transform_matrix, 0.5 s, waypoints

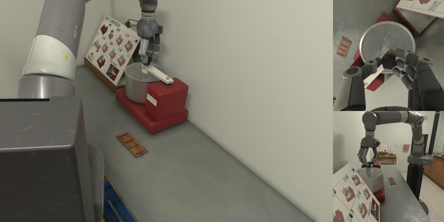R 677 -302 273, 3 -6 -100, 89 -46 5, 38, tips 0 -31 176, 30 25 178, 0 31 178, -30 24 178. Base. Camera -336 -137 691, 79 -23 -57, -20 -97 12
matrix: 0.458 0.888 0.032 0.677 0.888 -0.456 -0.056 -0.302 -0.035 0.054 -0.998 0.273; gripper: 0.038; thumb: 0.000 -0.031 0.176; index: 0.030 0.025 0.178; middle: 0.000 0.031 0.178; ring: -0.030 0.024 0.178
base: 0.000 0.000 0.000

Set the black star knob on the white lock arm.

matrix: 0.873 0.487 -0.002 0.678 0.487 -0.872 -0.053 -0.301 -0.028 0.045 -0.999 0.272; gripper: 0.023; thumb: 0.000 -0.026 0.175; middle: 0.000 0.023 0.176
